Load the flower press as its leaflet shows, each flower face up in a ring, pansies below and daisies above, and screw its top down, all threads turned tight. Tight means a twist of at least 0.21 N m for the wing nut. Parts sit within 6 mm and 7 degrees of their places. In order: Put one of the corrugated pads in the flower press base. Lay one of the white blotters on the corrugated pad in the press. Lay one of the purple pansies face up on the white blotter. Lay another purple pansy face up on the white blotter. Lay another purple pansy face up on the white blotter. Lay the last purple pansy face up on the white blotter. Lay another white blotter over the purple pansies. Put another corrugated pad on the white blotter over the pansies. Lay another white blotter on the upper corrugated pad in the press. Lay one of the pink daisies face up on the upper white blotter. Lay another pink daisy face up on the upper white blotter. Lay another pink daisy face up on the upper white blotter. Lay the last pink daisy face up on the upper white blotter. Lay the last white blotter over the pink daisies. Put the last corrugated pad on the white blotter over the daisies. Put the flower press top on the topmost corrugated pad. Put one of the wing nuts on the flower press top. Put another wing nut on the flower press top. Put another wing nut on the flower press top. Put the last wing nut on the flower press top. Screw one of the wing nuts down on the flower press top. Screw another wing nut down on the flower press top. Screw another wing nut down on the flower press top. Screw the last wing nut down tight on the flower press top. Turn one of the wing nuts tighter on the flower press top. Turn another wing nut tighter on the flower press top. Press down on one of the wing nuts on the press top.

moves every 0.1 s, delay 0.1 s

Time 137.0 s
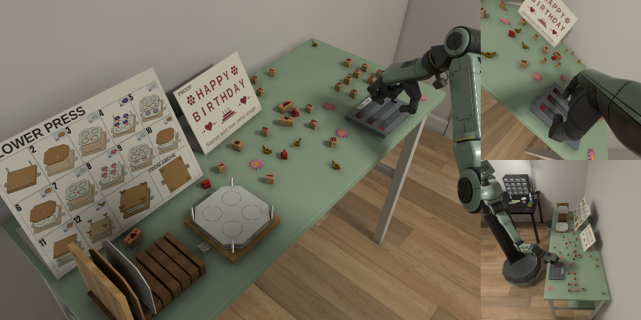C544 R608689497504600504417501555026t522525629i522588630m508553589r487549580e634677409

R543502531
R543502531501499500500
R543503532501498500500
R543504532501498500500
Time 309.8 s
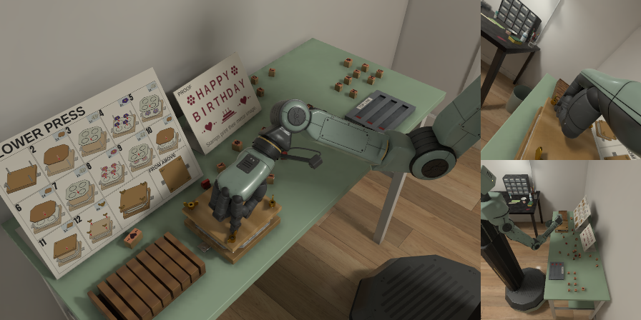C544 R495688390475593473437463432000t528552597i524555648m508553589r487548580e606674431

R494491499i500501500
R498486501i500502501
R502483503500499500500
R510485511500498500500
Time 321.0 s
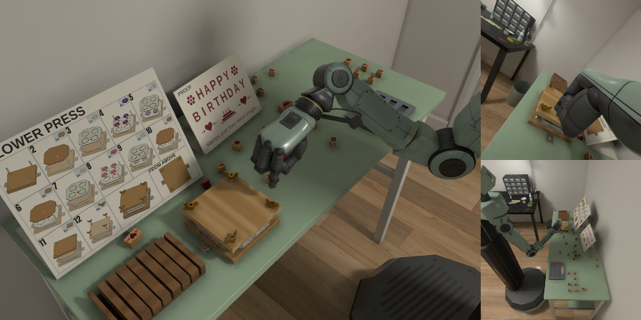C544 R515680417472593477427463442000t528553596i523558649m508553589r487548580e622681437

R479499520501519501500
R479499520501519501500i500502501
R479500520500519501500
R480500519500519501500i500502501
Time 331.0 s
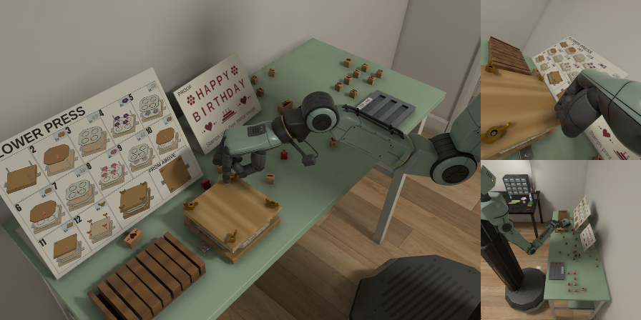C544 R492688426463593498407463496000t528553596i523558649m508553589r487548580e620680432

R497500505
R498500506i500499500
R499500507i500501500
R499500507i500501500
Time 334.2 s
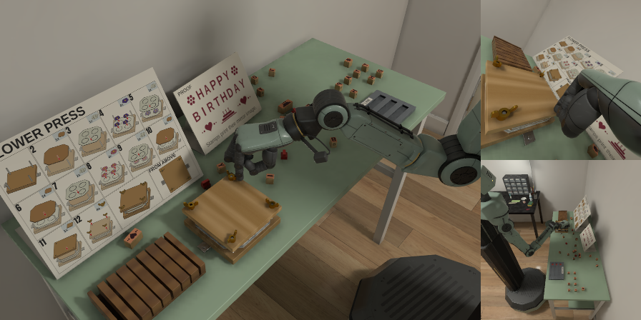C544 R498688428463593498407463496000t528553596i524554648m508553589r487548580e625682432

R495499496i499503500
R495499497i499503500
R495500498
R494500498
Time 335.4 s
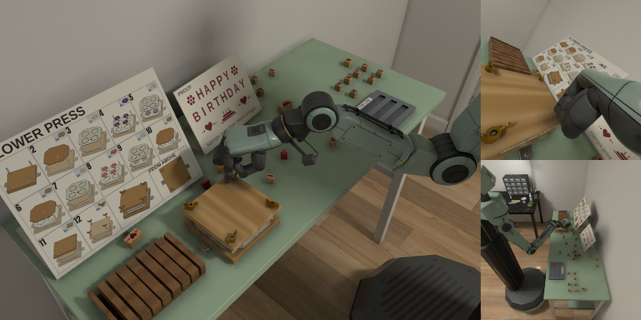C544 R492688426463593498407463496000t527552597i524555648m508553589r487548580e620680432

R497500508i499506502
R499500508i499507502
R499500509
R500501509i498507502
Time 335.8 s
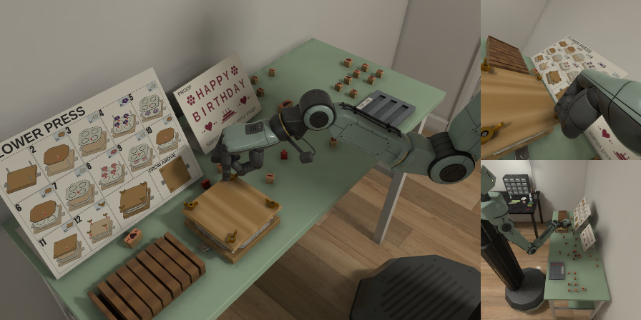C544 R491688428463593498407463496000t528552597i524556648m508553589r487548580e619680433

R501501510i498508502
R502501510
R502500510
R504500510
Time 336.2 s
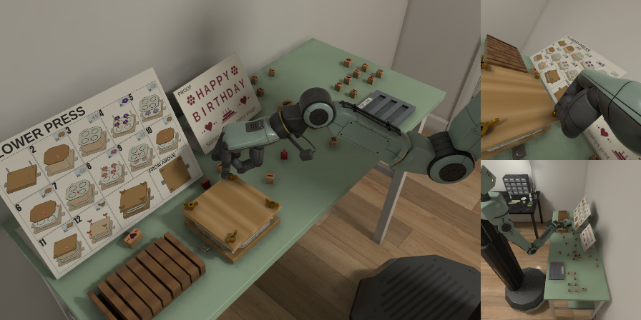C544 R491688430463593498407463496000t528553596i523559649m508553589r487548580e619680433

R505500510
R505500510
R500500499500500500500i499501500
Ri500499500
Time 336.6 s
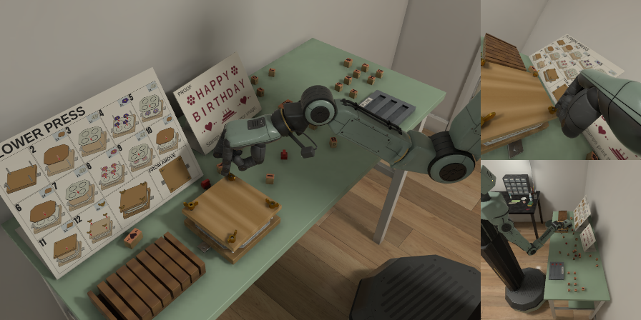C544 R492688432463593498407463496000t528553596i522564651m508553589r487548580e620680434

R500500499i500499500
Ri500499500
R500500500i500498499
Ri500497499
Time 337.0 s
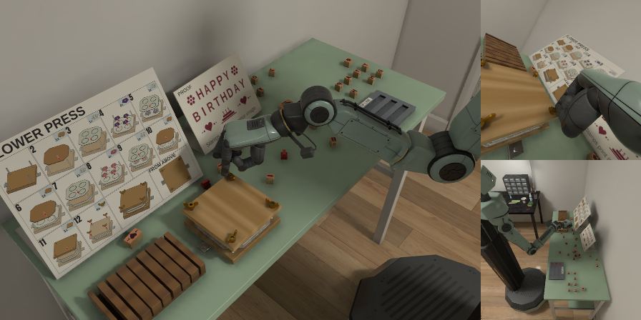C544 R491688432463593498407463496000t528553596i522562650m508553589r487548580e620680434

R499499499i500498499
R496498498i500497499
R494495498i500497499
R496487498i500497499
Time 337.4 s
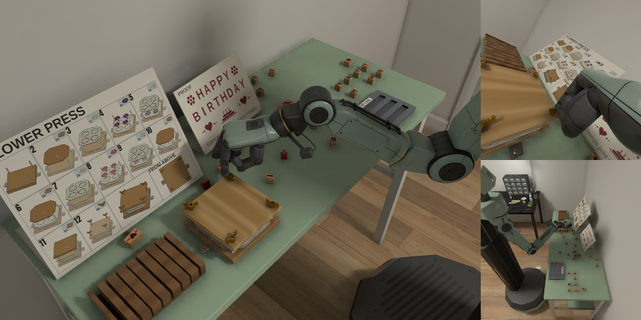C544 R491688431463593498407463496000t528553596i523559649m508553589r487548580e619680433

R500485499500502500500i500499500
R504490499500508500500
R507497498500513500500
R509500497500515500500
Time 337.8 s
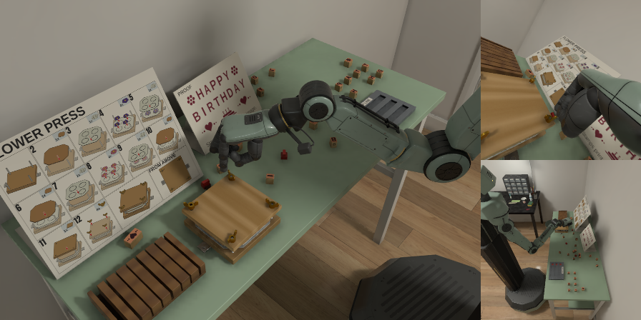C544 R491683430463593500407463503000t528553596i523558649m508553589r487548580e618679432

R509500497500515500500
R508500498500515500500
R508500498500515499500
R508500498501515499500
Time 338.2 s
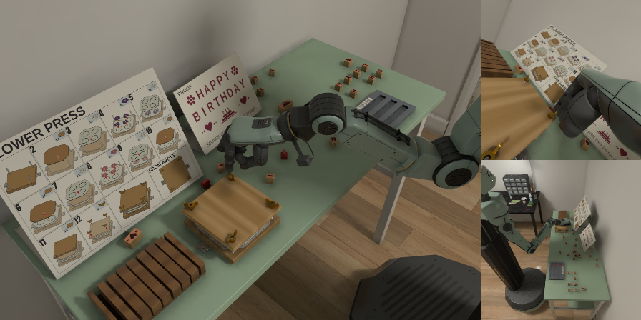C544 R494683430463593507410463522000t528553596i523558649m508553589r487548580e620680429

R507500497501515500500
R507500497500515500500
R508500498500515499500
R508500498500515499500
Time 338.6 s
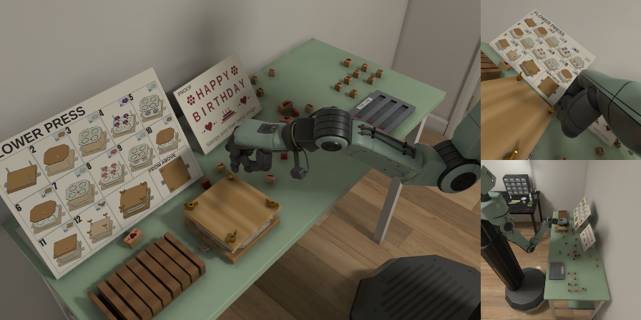C544 R498683429467593516419463545000t528553596i523558649m508553589r487548580e619680424

R506502498501513499500
R503508499
R501511500
R500511501500500500500
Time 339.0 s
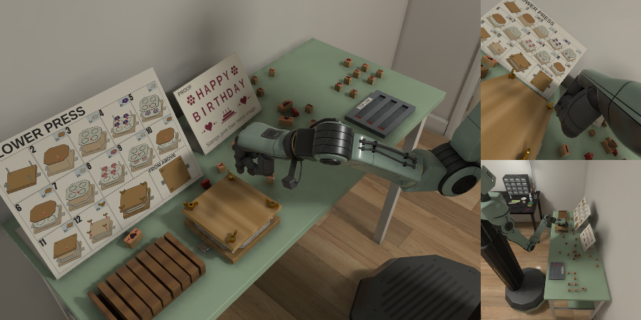C544 R500684429470593522426463556000t528553596i523558649m508553589r487548580e618679422

R499508499
R498504497
R496501495
R494500494
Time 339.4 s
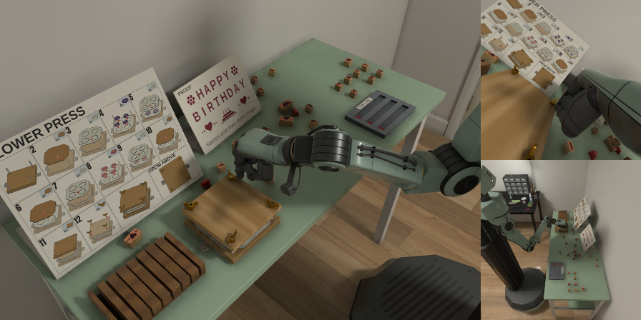C544 R500688428470593522426463556000t528553596i523558649m508553589r487548580e618679422

R492500494
R492500495
R492499494i500501500
hold
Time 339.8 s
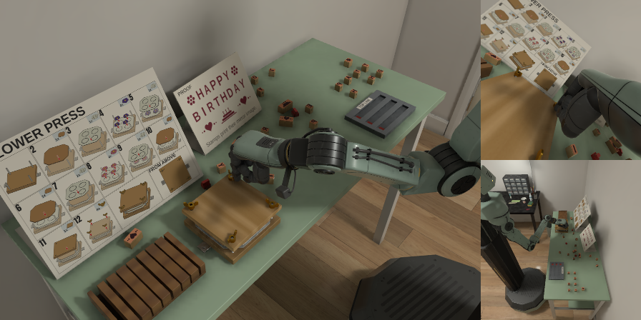C544 R498688427471593522426463556000t528553596i523556648m508553589r487548580e616678421

R493500493
R494499493
Ri499503501
Ri499504501
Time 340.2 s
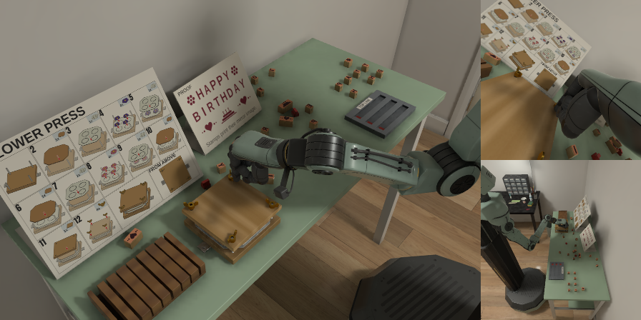C544 R497688427471593522426463557000t528552597i523555648m508553589r487548580e616678421

R499499496
R505499499i499505501
R507494501
R506489505
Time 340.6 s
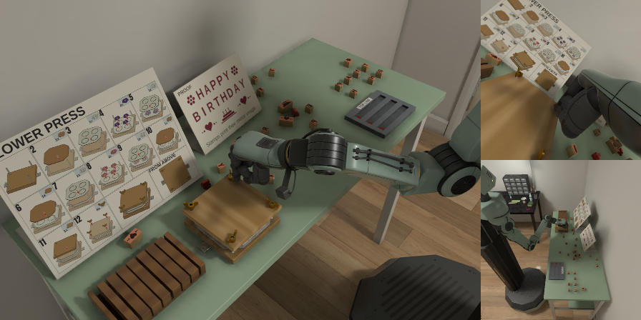C544 R498688426470593522426463556000t528552597i523557649m508553589r487548580e617679422

R503485504500498500500i500502501
R500485501500496500500
R493487497500491500500i500501500
R487491494500485499500i500499500
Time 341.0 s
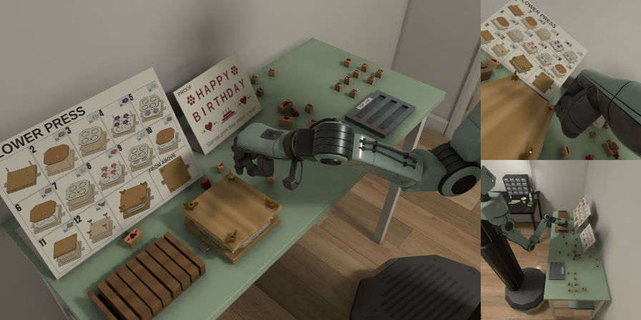C544 R499682427469593520423463552000t528553596i523559649m508553589r487548580e617679422

R483494491500482499500
R480497489499482500500i500499500
R478499488499481500500
R477499487499481501500
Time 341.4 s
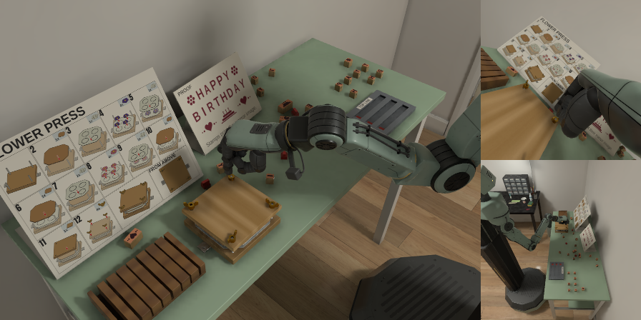C544 R492679423466593513413464533000t528553596i523558649m508553589r487548580e614678424

R477500487499481501500
R477500487500481501500
R477499487500481501500
R479500488499481501500
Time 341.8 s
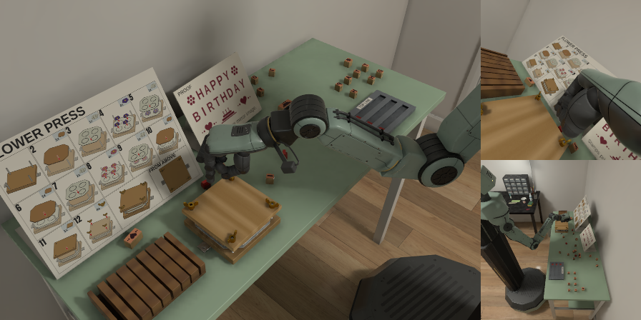C544 R482679417464593503407464507000t528553596i523558649m508553589r487548580e608675426

R483500490499483501500
R487500493499485501500
R492504496499489501500
R497507498499494501500
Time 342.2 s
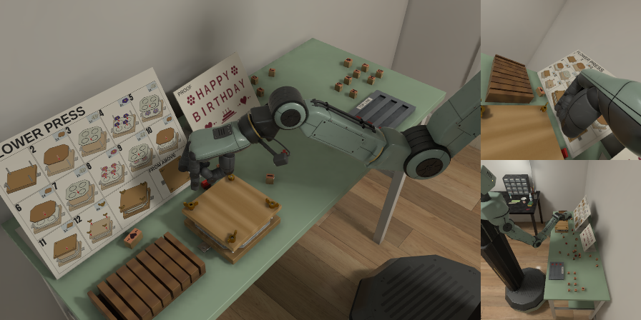C544 R474679412464593493409463481000t528553596i523558649m508553589r487548580e600671430

R500506500499497500500
hold
hold
hold
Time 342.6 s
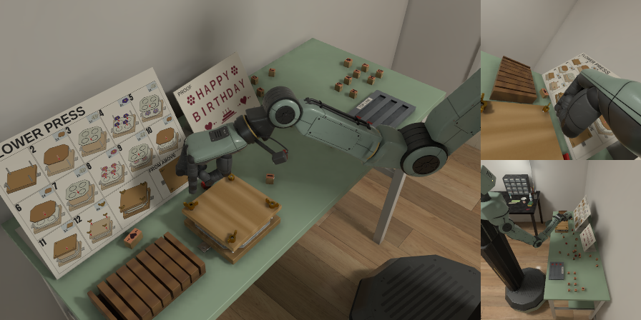C544 R473681412464593490410463478000t528553596i523558649m508553589r487548580e600671430

hold
hold
R500501499
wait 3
R500507500
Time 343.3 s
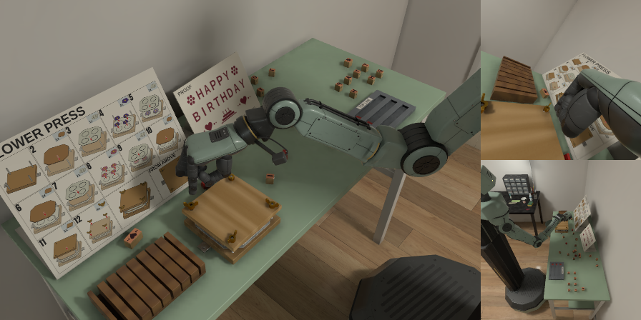C544 R473681411464593490410463478000t528553596i523558649m508553589r487548580e600671430

R500514501
R500516501
R501513500
R506508497
